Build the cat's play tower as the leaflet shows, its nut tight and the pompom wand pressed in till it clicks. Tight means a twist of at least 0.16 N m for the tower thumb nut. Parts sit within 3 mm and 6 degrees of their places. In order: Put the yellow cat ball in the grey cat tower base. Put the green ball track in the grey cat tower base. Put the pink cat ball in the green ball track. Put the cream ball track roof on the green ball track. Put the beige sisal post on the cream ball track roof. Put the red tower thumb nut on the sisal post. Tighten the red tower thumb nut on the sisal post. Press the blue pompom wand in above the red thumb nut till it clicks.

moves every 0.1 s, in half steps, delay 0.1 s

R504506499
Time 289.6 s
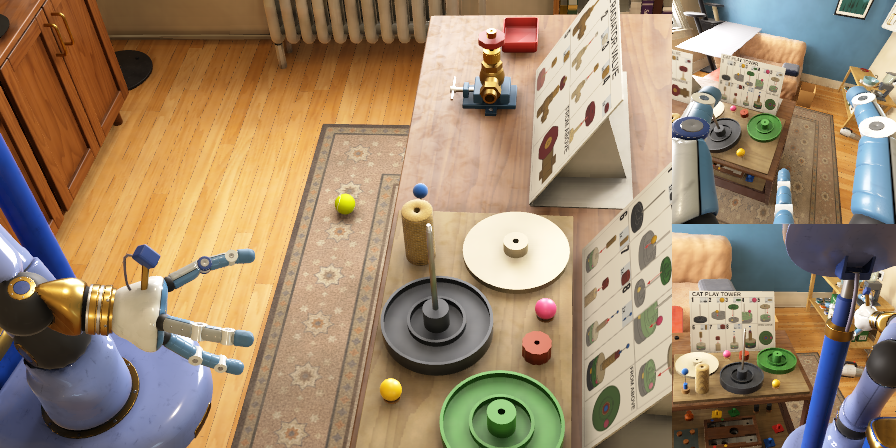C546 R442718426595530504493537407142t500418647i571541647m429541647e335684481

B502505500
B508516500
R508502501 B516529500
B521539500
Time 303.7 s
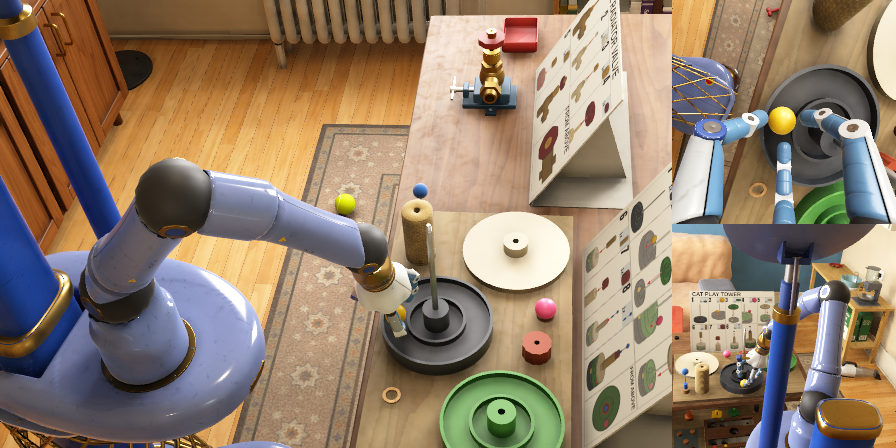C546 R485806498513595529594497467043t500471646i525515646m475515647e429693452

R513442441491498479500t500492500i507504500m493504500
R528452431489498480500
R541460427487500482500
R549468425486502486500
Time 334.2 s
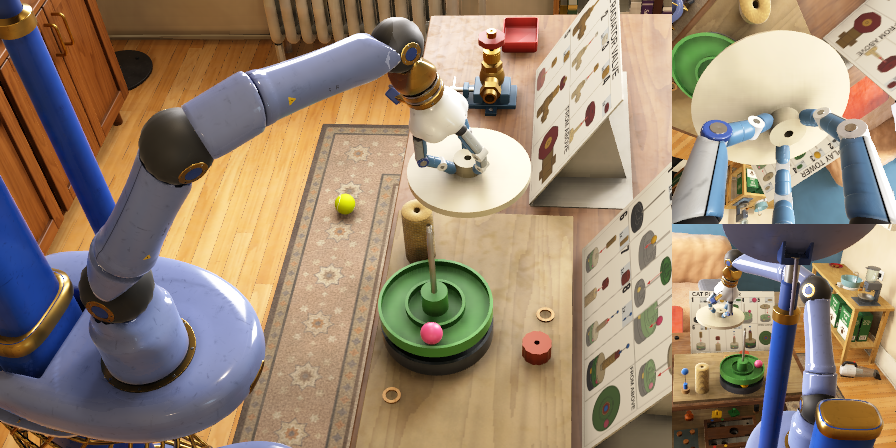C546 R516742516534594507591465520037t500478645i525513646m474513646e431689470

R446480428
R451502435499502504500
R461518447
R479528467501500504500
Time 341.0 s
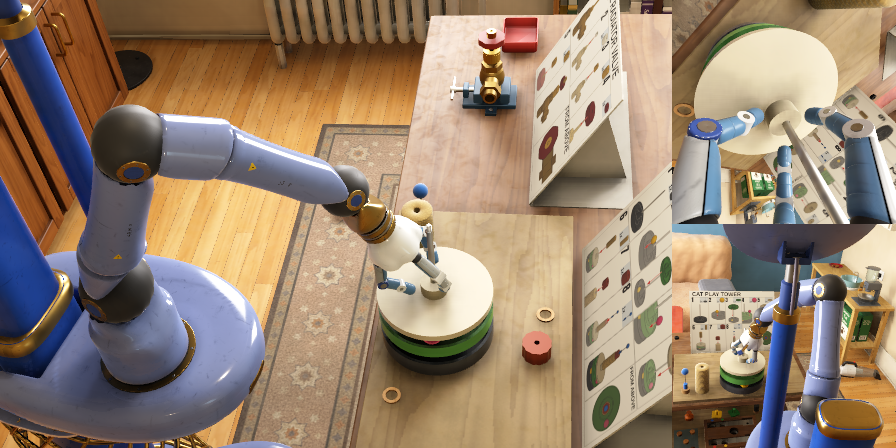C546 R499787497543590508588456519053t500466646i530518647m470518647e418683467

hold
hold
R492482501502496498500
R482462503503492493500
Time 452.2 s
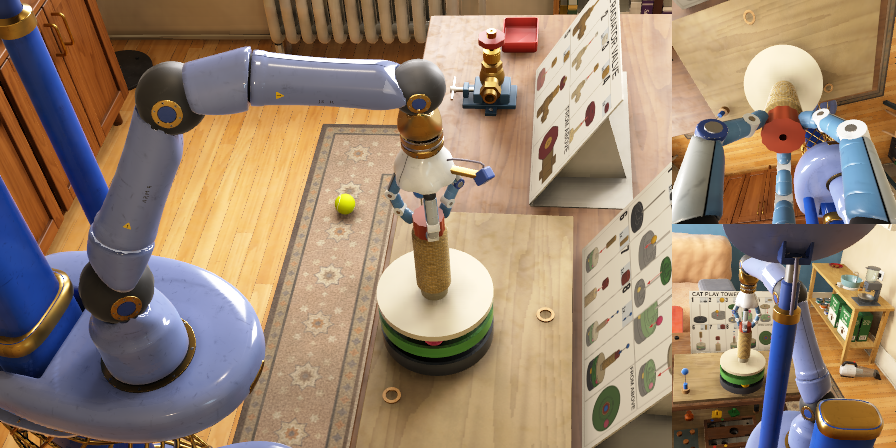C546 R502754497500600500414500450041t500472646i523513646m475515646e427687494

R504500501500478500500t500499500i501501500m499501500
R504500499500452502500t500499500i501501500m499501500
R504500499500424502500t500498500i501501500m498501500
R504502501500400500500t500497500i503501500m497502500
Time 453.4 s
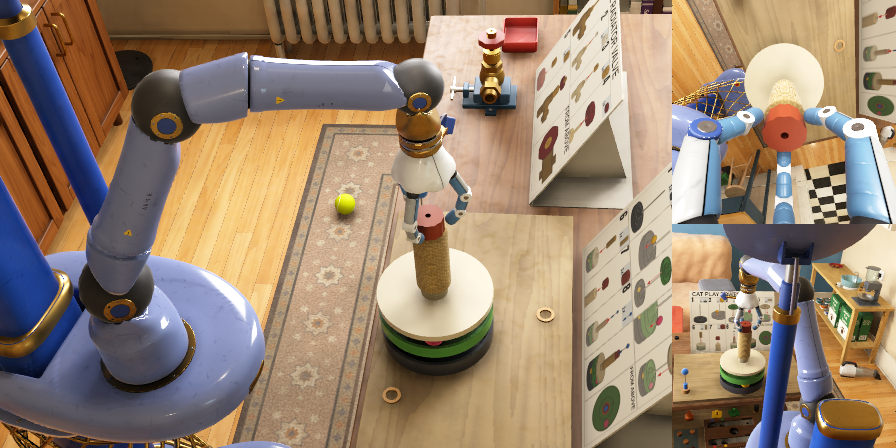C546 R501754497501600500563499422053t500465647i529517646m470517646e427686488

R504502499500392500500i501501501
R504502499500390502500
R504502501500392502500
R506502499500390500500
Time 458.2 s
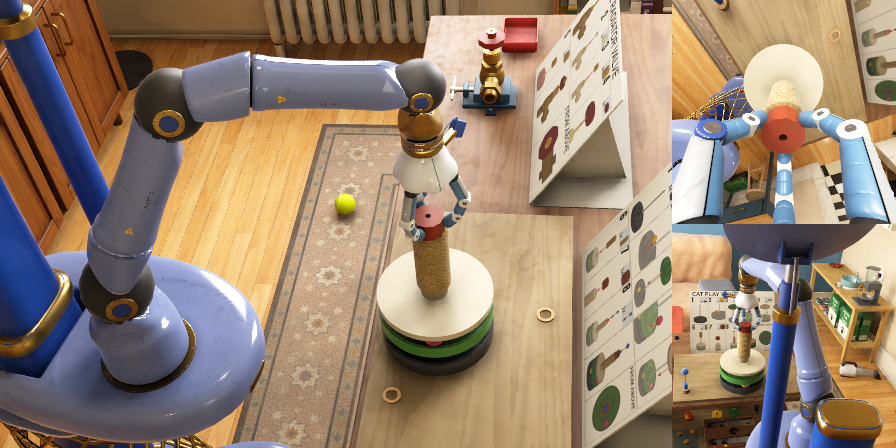C546 R502755497500600499530499405040t500471646i523513646m475515646e427687489

R502500500500612500500
R502500500498610500500
R502498500498608500500
R502498500500608500500
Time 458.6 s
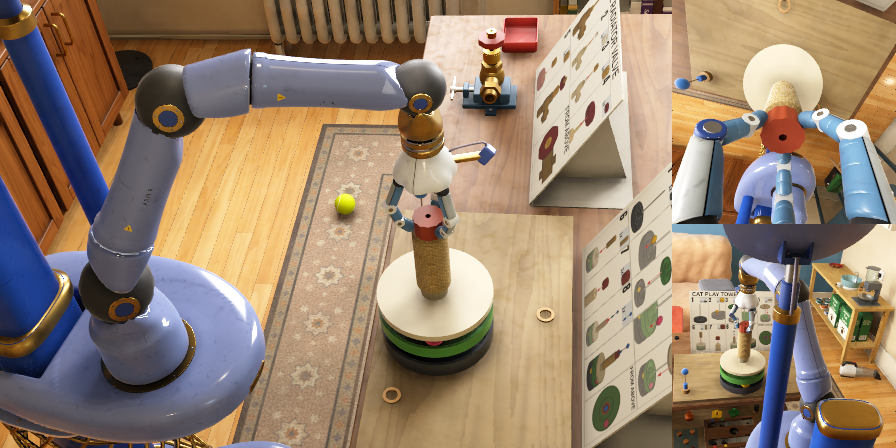C546 R502755497500600499449499414040t500471646i523513646m475514646e427687492

R502500502500602500500t500514495i485492494m515488493
R502498502500562500500t500505498i495497498m505495498
R504498501500516500500t500499500i501500500m499500500
R504500501498478500500t500499500i501501500m499500500
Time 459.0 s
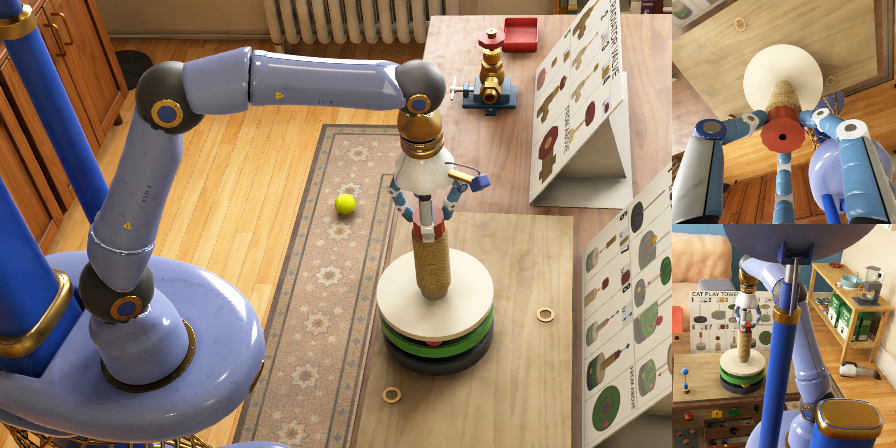C546 R502755497500600500410500456041t500471646i524513646m475515646e427687494

R504500501498452500500t500499500i501501500m499501500
R504500501500424502500t500498500i501501500m498501500
R504502499500402502500t500497500i502501500m497502500
R504502499500390500500i502501500
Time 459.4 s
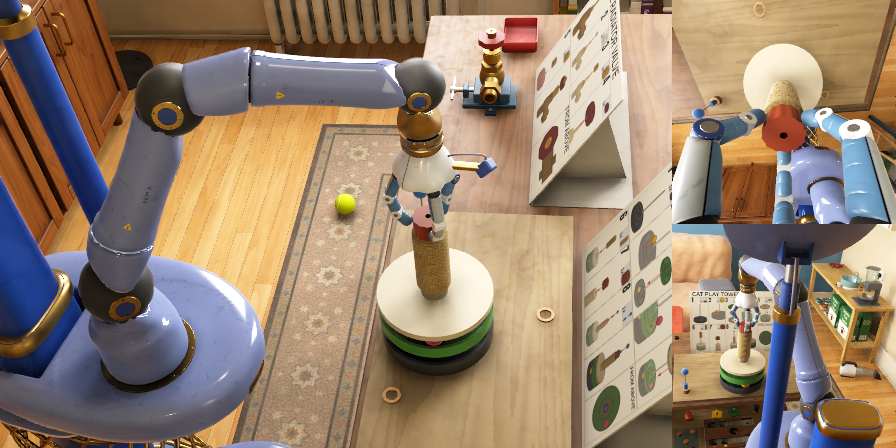C546 R502754497500600499437499422047t500468647i526516646m472516646e427687493

R504502499500388500500i502500499
R504500499500390502500i502501500
R506500499500390502500i502501500
R506502499502390502500
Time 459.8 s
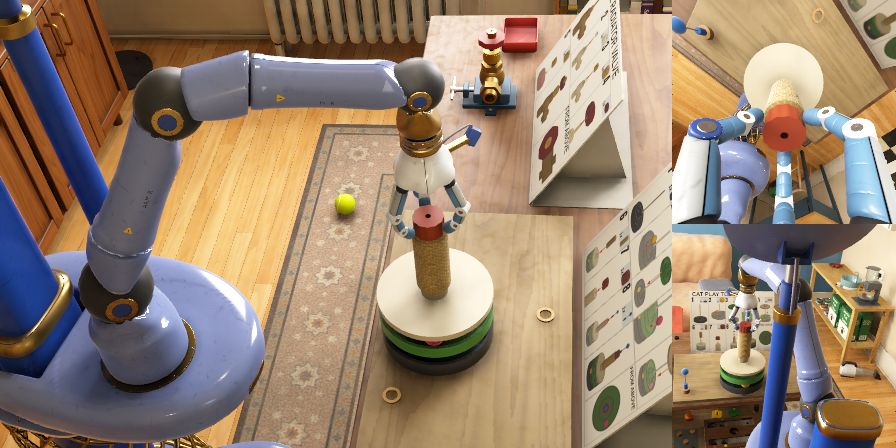C546 R501754497500600499505499400051t500466647i528516646m471517647e427687490

R504502499502390502500t500499500m499500500
R504502499500390500500i501500501
R504502499500390500500
R504502499500390502500i501500500e463480496
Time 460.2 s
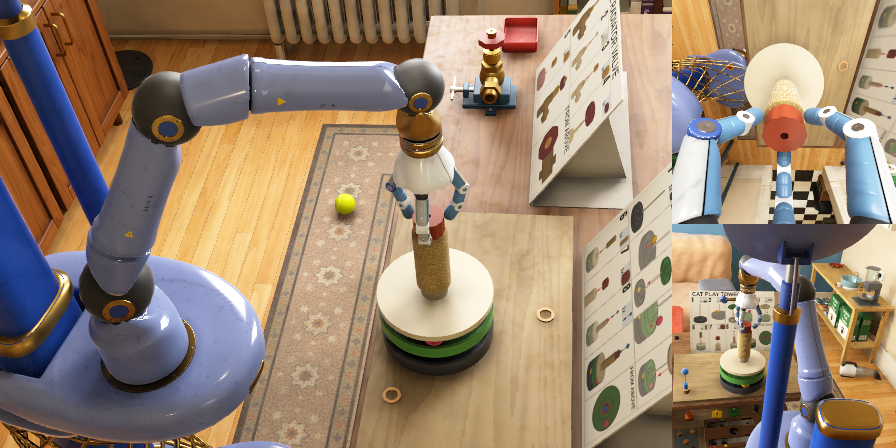C546 R502754497501600499584499446054t500465647i530517647m470517647e427686487

R504502499500392502500
R504502501502390502500
R506500499502390500500
R506500499500390500500
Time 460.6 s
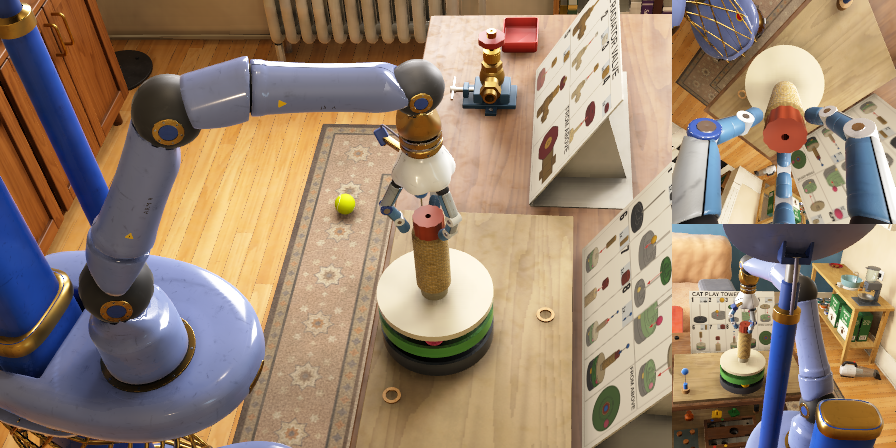C546 R501754497501600500597500525054t500465647i530517646m470517647e427686485

R504502499500388500500
R504502499500388502500
R504502499500390502500
R504502499500390500500
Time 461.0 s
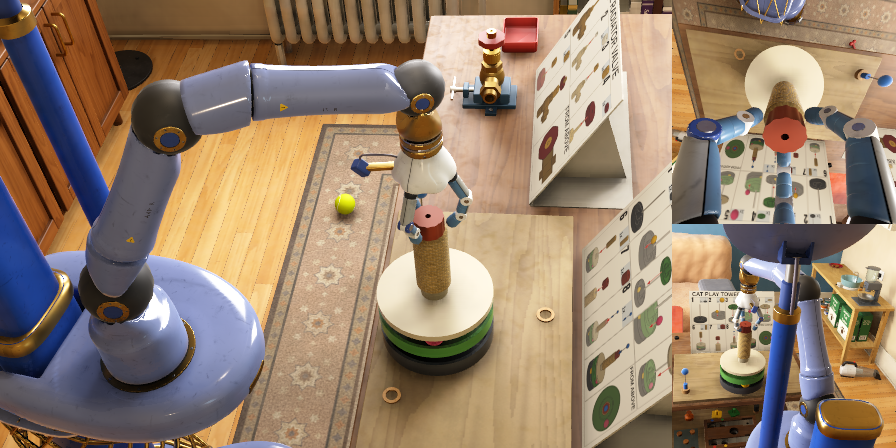C546 R502754497500600500546500589054t500465647i530517646m470517647e428686482

R504502501502390500500
R504500499500390500500
R504500499500390500500
R504502499500390500500
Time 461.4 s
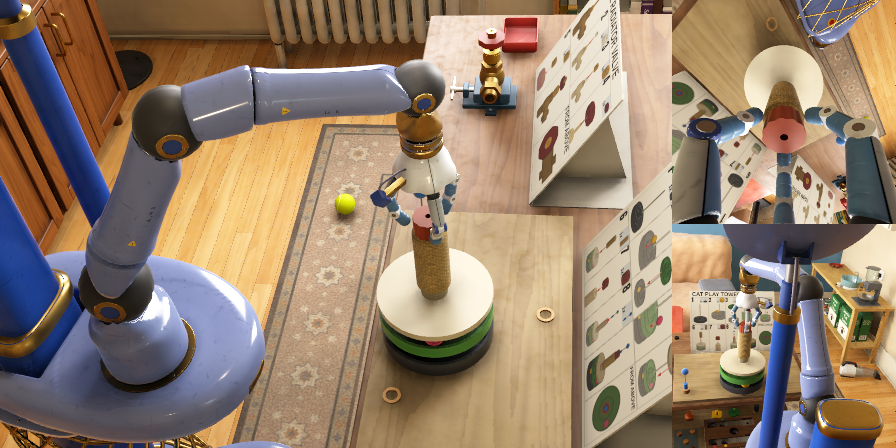C546 R502754497500600500464500593054t500465647i530517646m470517647e428686480

R504502499500390500500
R504502499500388502500
R504500499502394502500t500503500i498499500m502499500
R506500499502416500500t500505500i496498500m504498500
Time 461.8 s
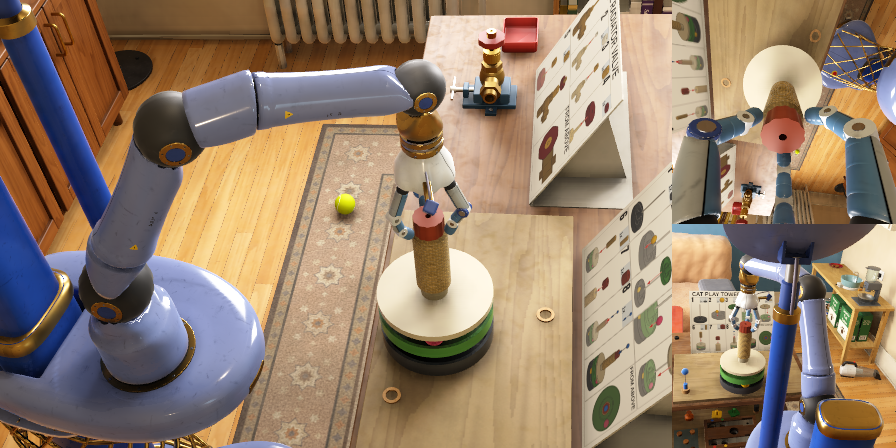C546 R501754497500600500407500537054t500465647i530517646m470517647e429687477

R504502499500442500500t500505500m504498500e461480508
R504502501500468500500t500505500i496498500m504498500
R504502501500488500500t500501500i496498500m504498500
Rt500505499i496498499m505497499
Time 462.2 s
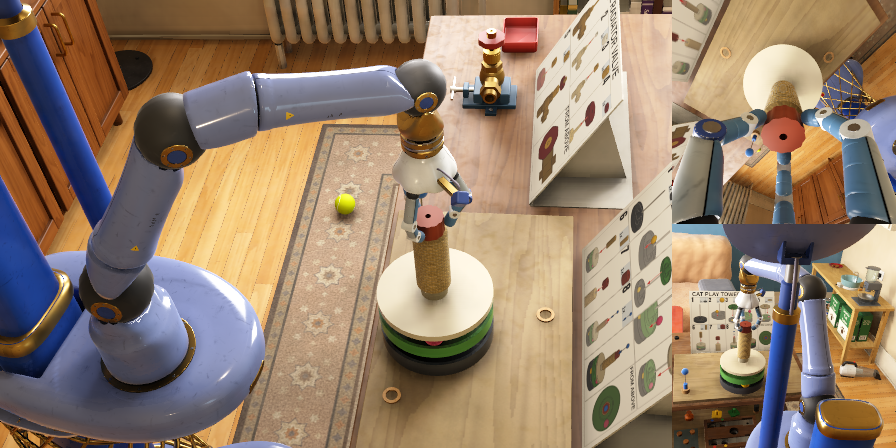C546 R502754497500600500400500500045t500470647i526515646m473515647e429687476

Rt500511496i488493495m514492494
Rt500519492i480489490m521488489
R504500499t500519492i480488490m522487489
R504500499500508500500
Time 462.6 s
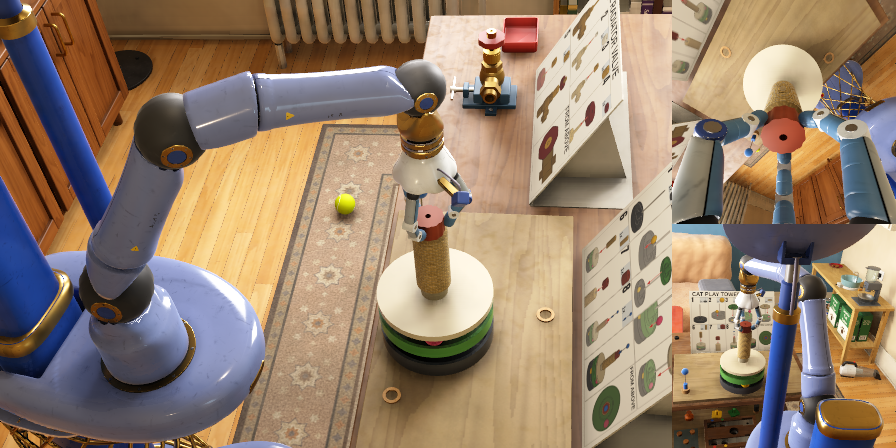C546 R502755497500600499400500500041t500471646i523513645m475515646e429687476

R504500499500546500500i481489491
R504500499500586500500
R504500499500606500500m520486490
R504500499500610500500
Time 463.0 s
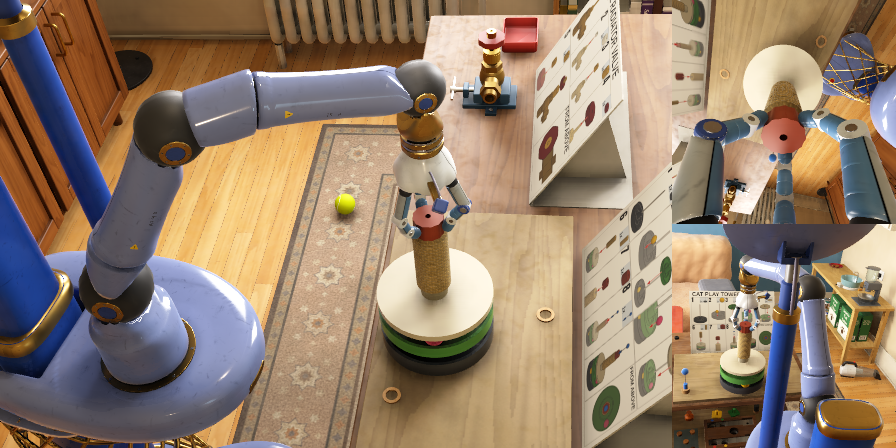C546 R502755497500600500406500533040t500471646i524513645m476515646e429687477

R504500499500612500500
R504500499500610500500
R504500499500608500500
R504500499500610500500i480490491m520485490
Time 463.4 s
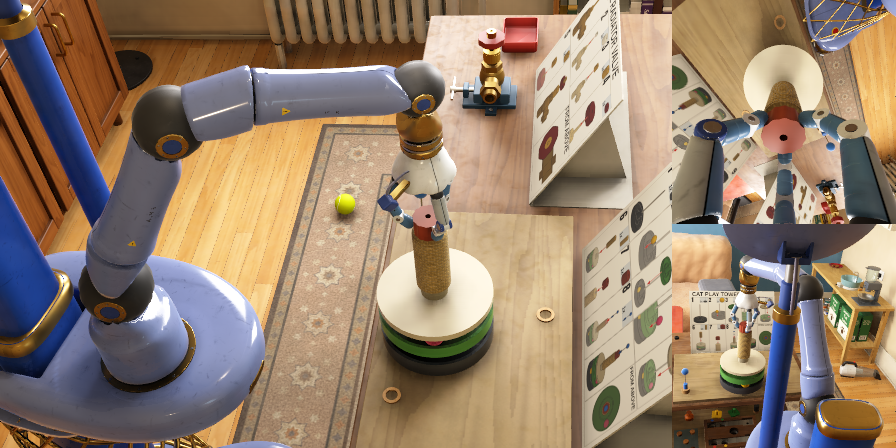C546 R502755497500600500470500595040t500471646i524513645m476515646e428686480

R504500499500612500500
R506500497500610500500
R506500499500610500500
R504500497500610500500
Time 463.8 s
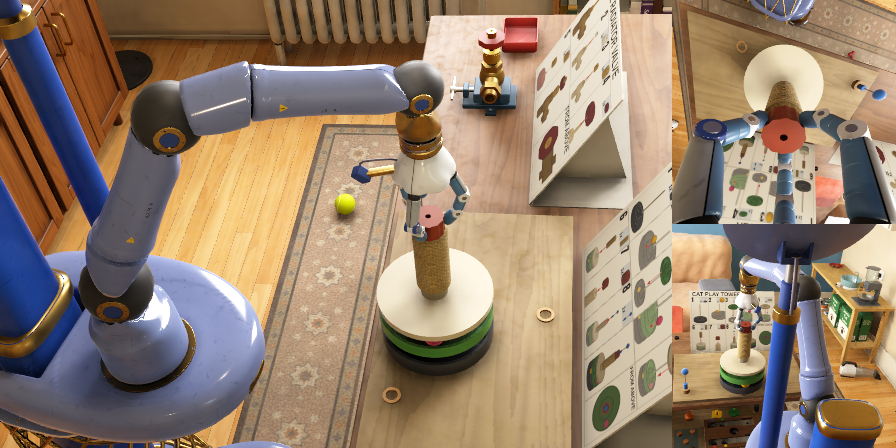C546 R502755497501600500551499586040t500472646i524514645m476515646e427686482

R504500497498610502500m520484489
R504500497498612502500
R504500497500612500500
R504500497500612498500
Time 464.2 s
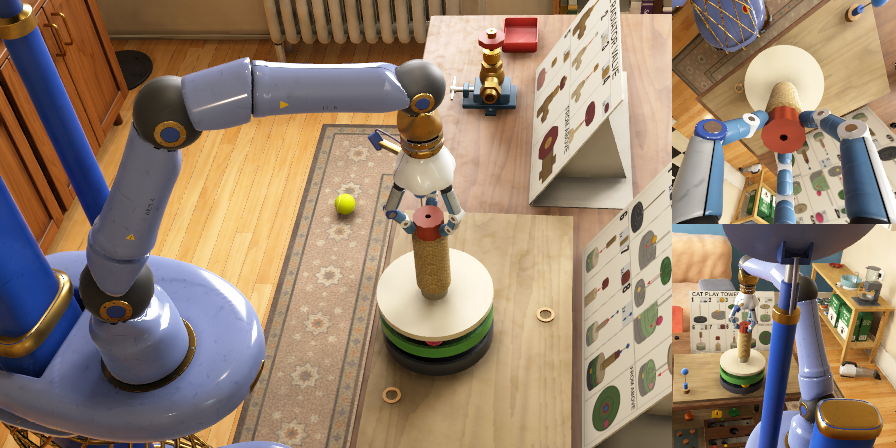C546 R502755498500600500598500519040t500472646i524514645m476515646e427686484

R504500497498610500500
R504500497500610500500
R504500497500610500500
R502500498500610500500
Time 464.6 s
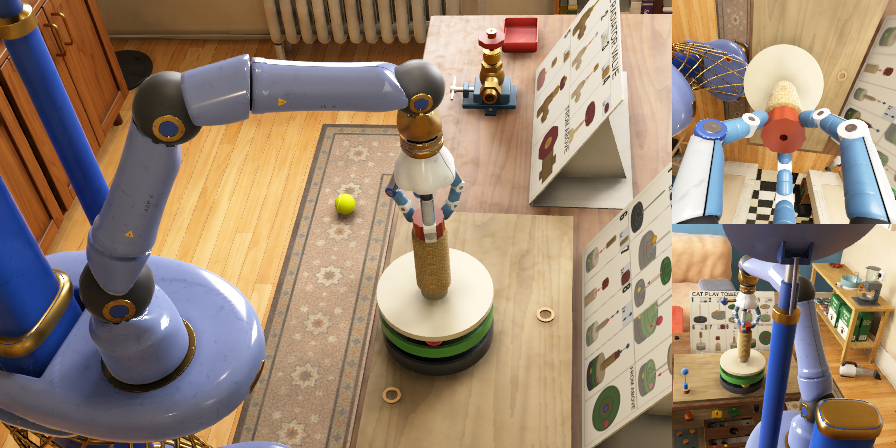C546 R502755498501600500580499440040t500472646i524513645m476515646e427686487

R502500498500610500500
R502500498498612500500m519483489
R502500498498610502500
R502500500500610500500
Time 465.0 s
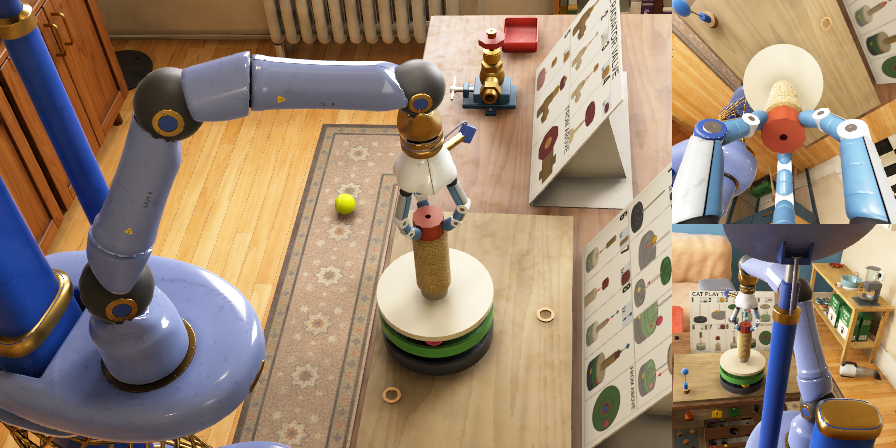C546 R502755497500600499510499400040t500471646i524513645m476515646e427687489

R502500500500610500500
R502498500500610500500e460482516
R502498500500612500500
R502500502500602500500t500514495i485493494m515488493
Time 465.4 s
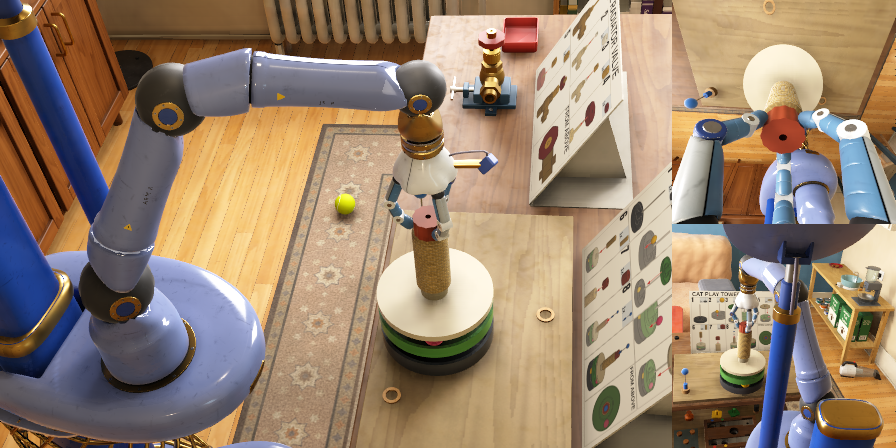C546 R502755497500600500432500426040t500471646i523513645m475514646e427687493

R504498501500562500500t500505498i495497498m505496498
R504498501498514500500t500499500i501500500m499500500
R504500501500478500500t500499500i501500500m499500500
R504500501500452502500t500499500i501501500m499500500
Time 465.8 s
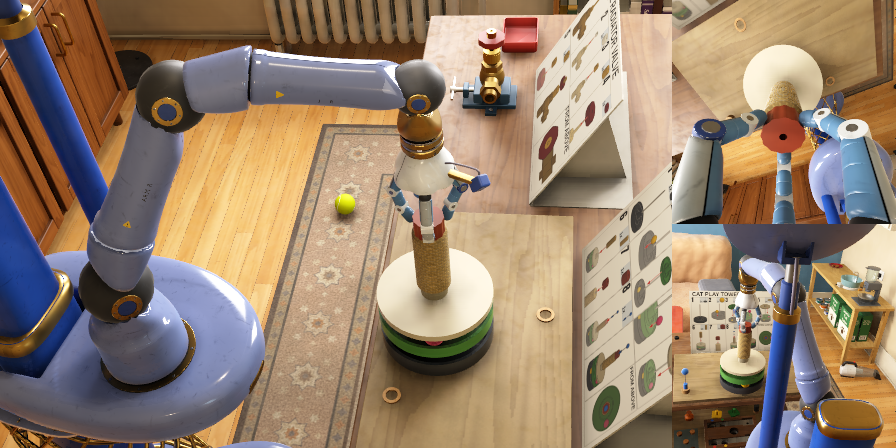C546 R502755497500600499412500453044t500469646i525514646m474515646e427687495

R504500499500424502500t500498500i501501500m498501500
R504502499500400500500t500497500i502501500m497502500
R504502499500392500500i502500500
R504502499500392502500t500499500m499501500
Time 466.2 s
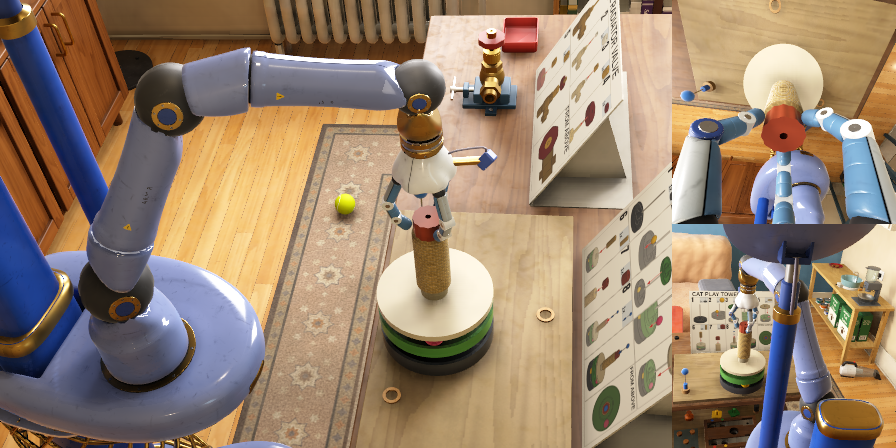C546 R502755497500600500447500415048t500467647i526516646m472516646e427687492

R504502499500390502500i502501500m499500500
R504500499500390500500i502501500m499500500
R504500499502390500500
R506502499502390502500t500499500i501501500
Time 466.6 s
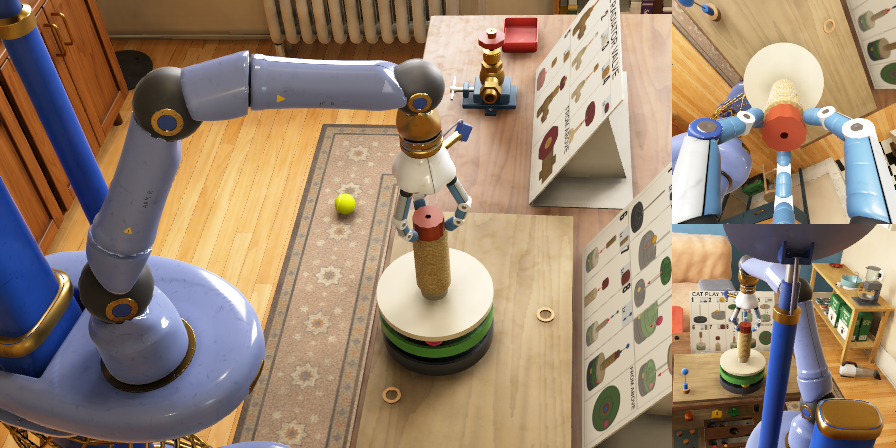C546 R501755497501600499536499407052t500466647i529516646m470517646e427686489

R506502499500388502500m500501500
R504502499500388500500i501501500
R504500501500390500500
R504502499500390500500
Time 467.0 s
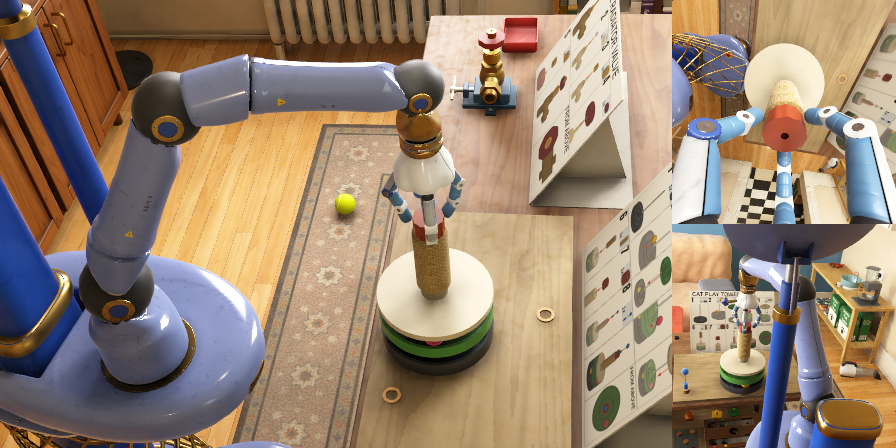C546 R501755497501600499593499465054t500465647i530517646m470518646e427686487

R506502499500390502500
R504502499500390502500
R504502499500390502500
R504502499502390502500
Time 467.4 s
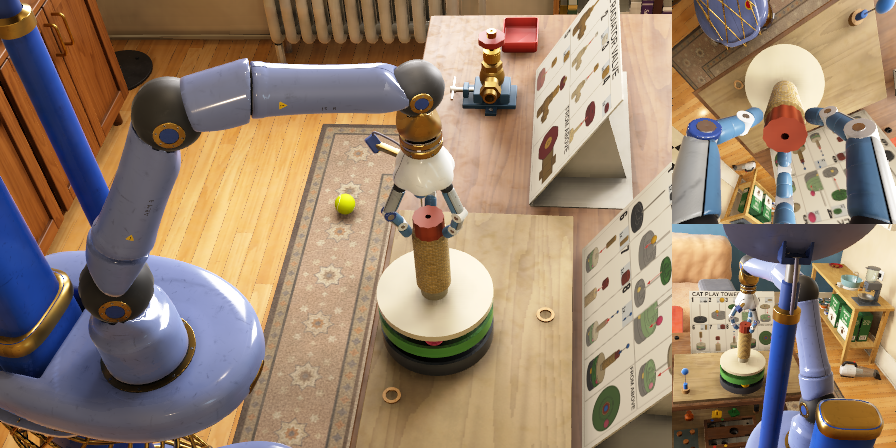C546 R502755497501600499589500545054t500465647i530518646m470518646e427686484

R504502499502390500500
R504502499500390500500
R504500501500390500500e465482499
R506500501500390500500
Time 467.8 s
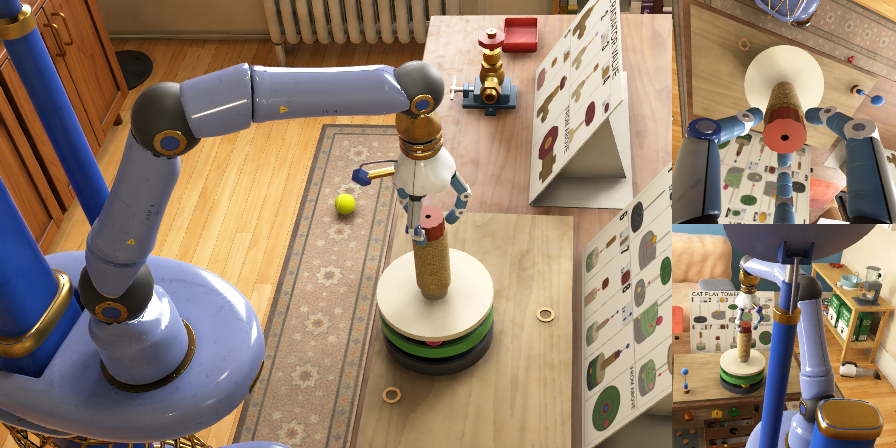C546 R501755497501600500527500596054t500465647i530518646m470518646e428686481

R504502499500388500500
R504502497500388500500
R504502499500390502500
R504500501500390502500
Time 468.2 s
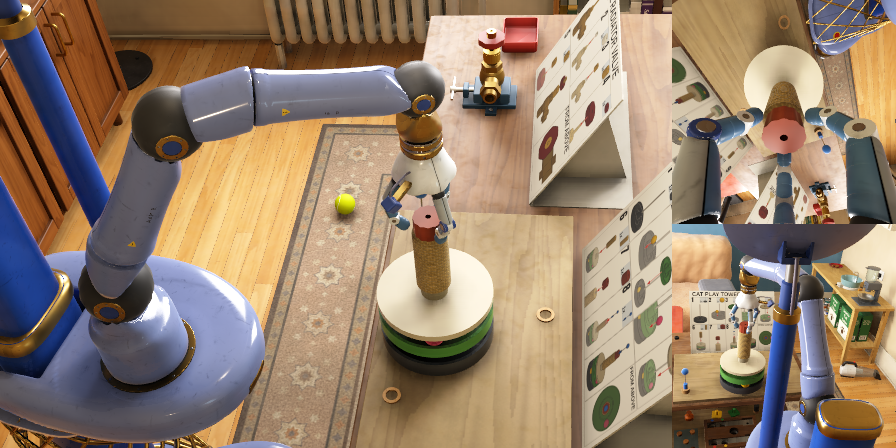C546 R502755497501600500455500589054t500465647i530518646m470518646e428686479

R504500501502390500500
R504502499502394500500t500503500i498499500m502498500
R504502499500416500500t500505500i497498500m504497500
R504502499500440500500t500505500i497498500
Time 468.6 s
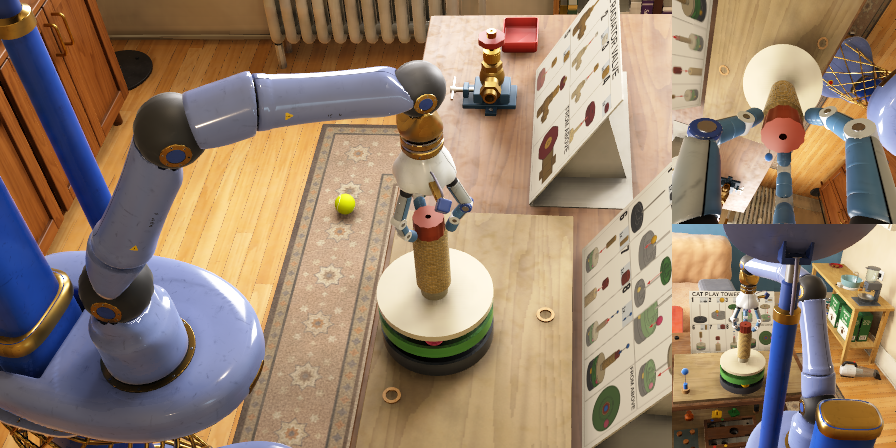C546 R502755497500600500402500520051t500467647i529517646m471517646e429687476

R504502499500468500500t500505500i497498500m504498500
Rt500501500i497498500m504498500
Ri497498501m500501500
Rt500505498i496498499m505497498
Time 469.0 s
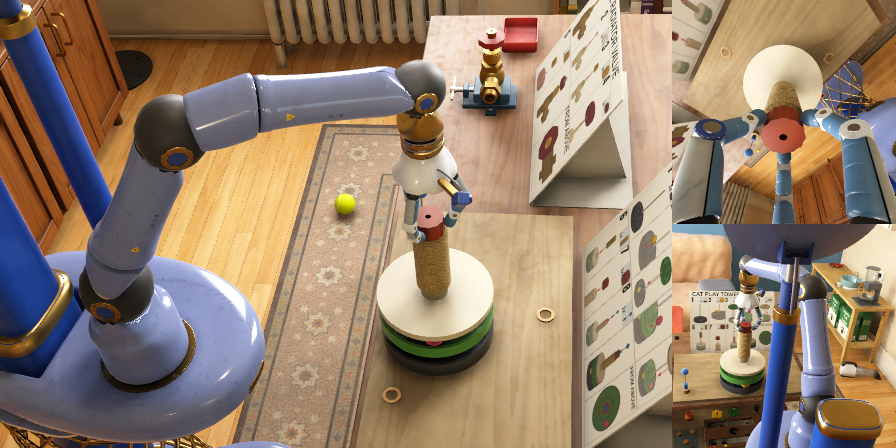C546 R502755497500600499400500500045t500469647i526515646m474515647e429687475

Rt500513496i488493495m514492494
Rt500520493i480489490m522487490
R504500499500506500500t500520492i480488490m523486489
R504500499500542500500
R504500499500582500500
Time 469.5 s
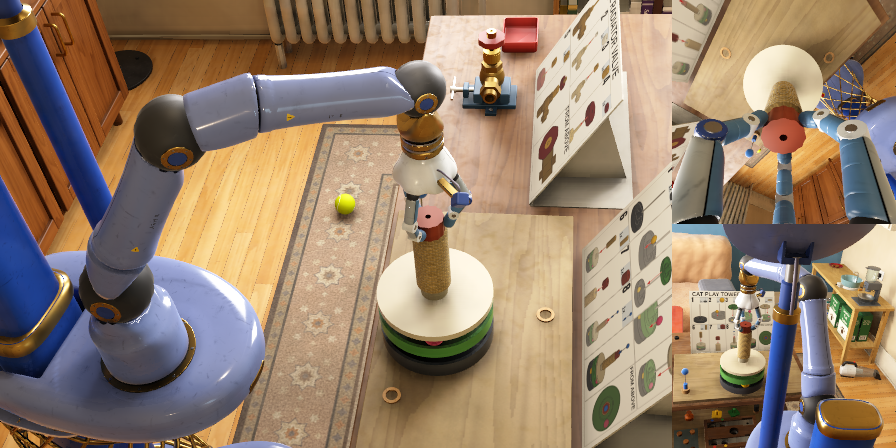C546 R502755497500600499400500502041t500471646i524513646m476515646e429687475

R504500499500600500500m521485489
R504500499500602500500
R504500499500602500500
R504500499500602500500
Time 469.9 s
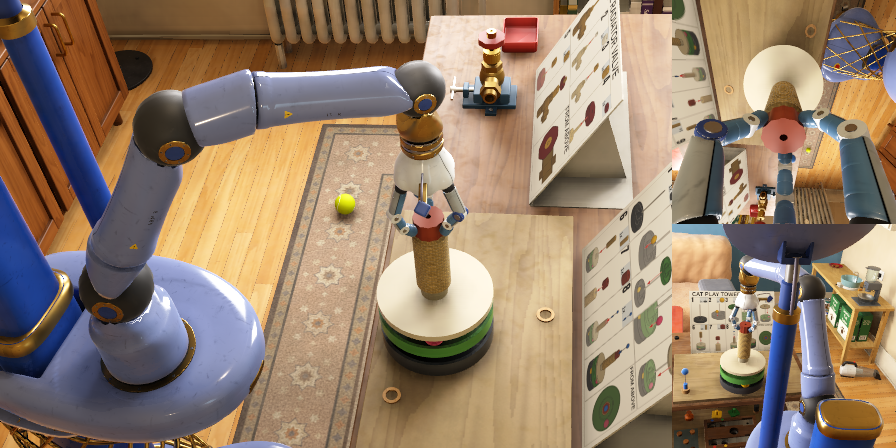C546 R502755497500600500424501565040t500472646i524513646m476516646e428687478

R504500499500602500500i480490490m520484489
R504500499500602500500
R504500499500604500500
R504500499500604500500
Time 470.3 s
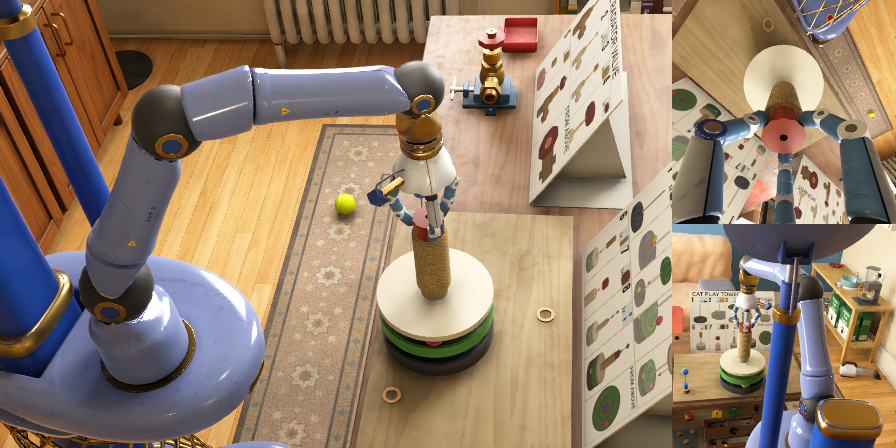C546 R502755497501600500491500600040t500472646i524514646m476516646e428686480

R506500499500602502500
R506500497500602502500
R504500497500604500500
R504500497500602498500m520483489
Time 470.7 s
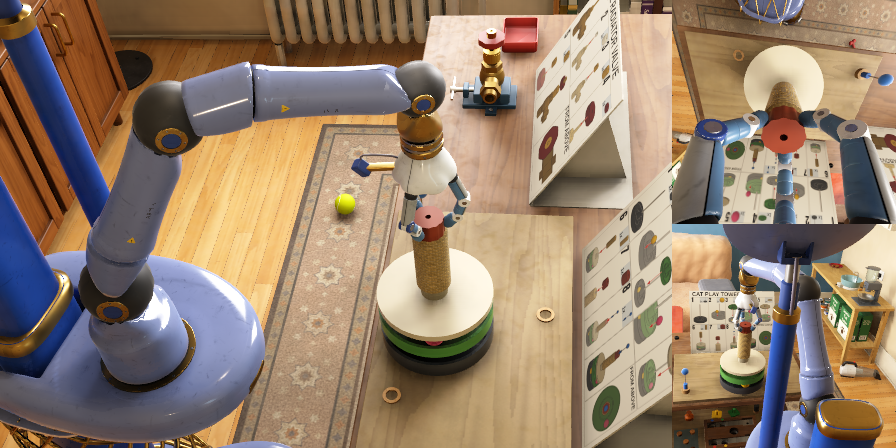C546 R502755497500600500564500577040t500472646i524514646m476516646e428686482

R504500497498602500500
R504500497498604500500
R504500497500604500500e460482518
R504500497500604500500
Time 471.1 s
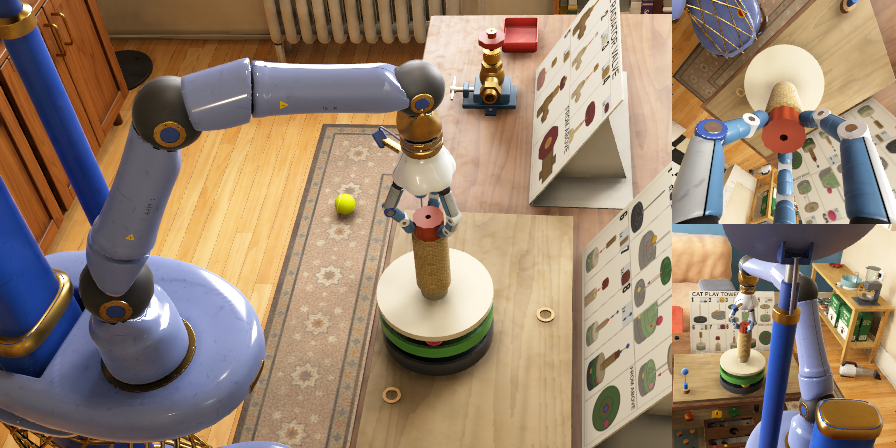C546 R502755498501600499599499510040t500472646i524514646m476515646e427686485

R504500497500604500500
R504500497500602500500m519482489
R504500497500602500500
R502500498498602500500
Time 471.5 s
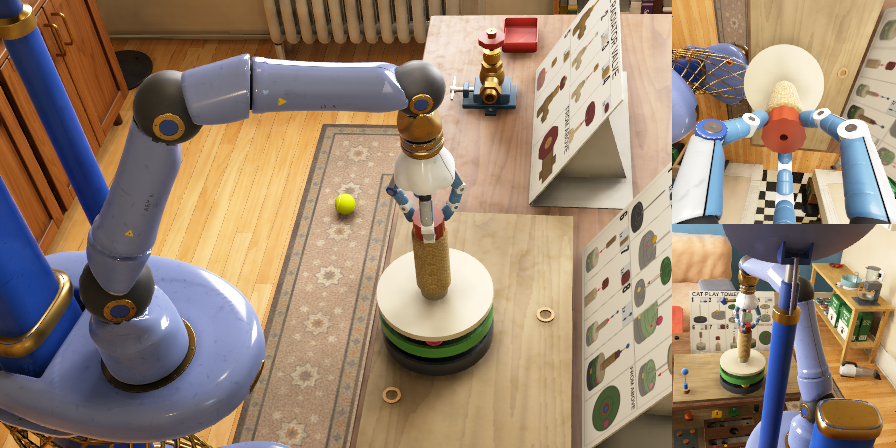C546 R502755498501600500578499437040t500472646i524513646m476515646e427687488

R502500498498604500500
R502500498500600500500
R502500498500578500500
R502500498498556500500
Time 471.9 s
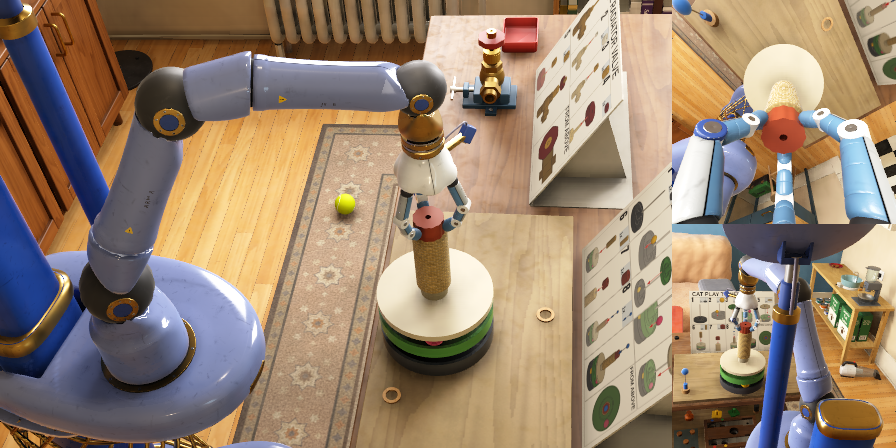C546 R502755497500600500512500401040t500471646i524513645m476515646e427687490

R502500500498546500500
R502500500500544500500i480491491m519482489
R502500500500544500500
R502498500500542500500
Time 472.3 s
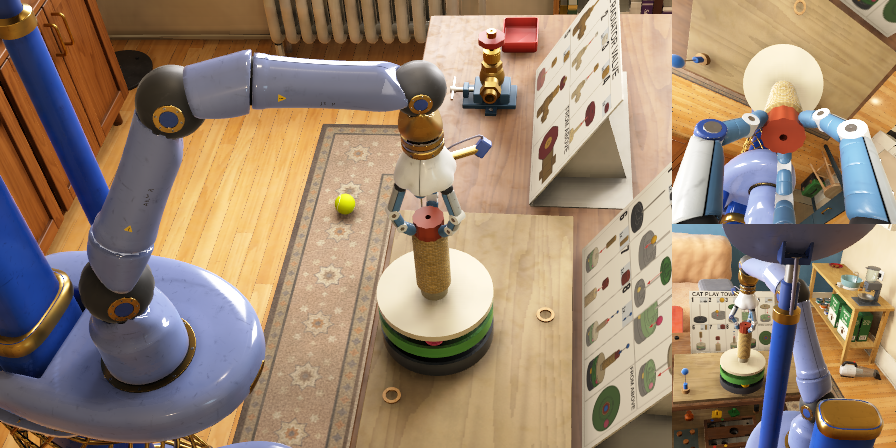C546 R502755497500600500473500404040t500471646i524513645m476515646e427687491

R502500500500544500500
R502500500500544500500
R502498500498544500500
R502498500498544500500
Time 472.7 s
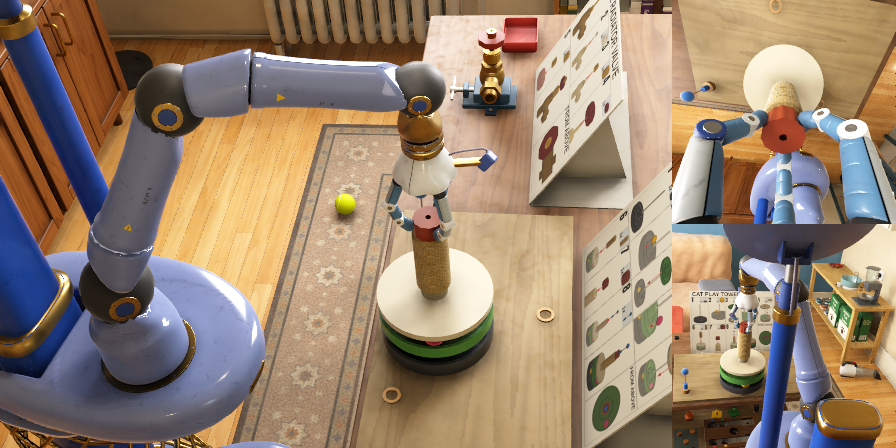C546 R502755497501600500443500417040t500471646i524513645m476515646e427687492

R502500500500544500500
R502500500500542500500
R504498501500532502500
R504498501500522502500
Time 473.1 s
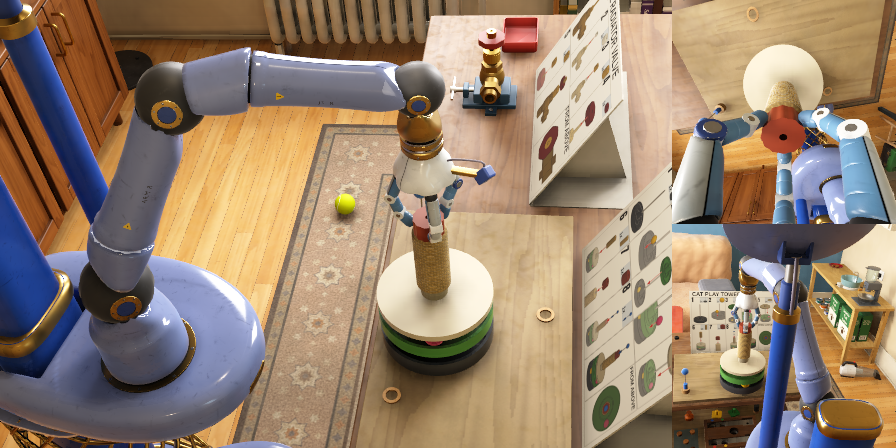C546 R502755497501600500420500440040t500471646i524513645m476515646e427687493

R504502497500496500500i478493491m518480489
hold
hold
hold
